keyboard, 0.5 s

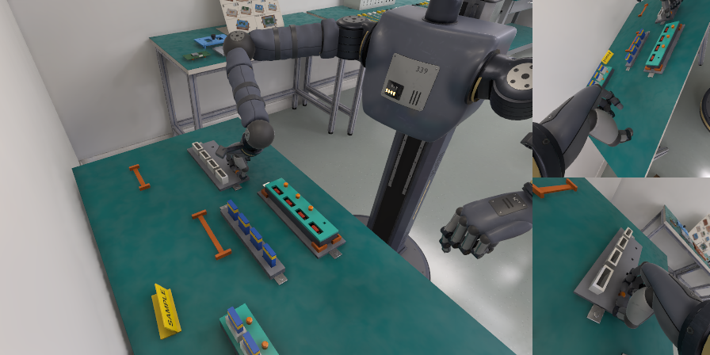R -81 640 777, 0 100 0, -56 0 83, 3, tips 17 32 106, 19 57 107, 7 44 74, -10 40 65, -21 39 59. L 357 464 366, 2 100 0, 100 -2 -2, 27, tips 15 -18 124, 15 -76 125, 7 -43 74, -10 -40 66, -21 -39 59. Base. Camera 646, 1 64 77, 100 -1 0

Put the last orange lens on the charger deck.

R> d2 r15 s1 x3 thumb 1 3 0 index 1 -3 0 middle 0 0 -4 ring 0 0 -4 little 1 1 -3
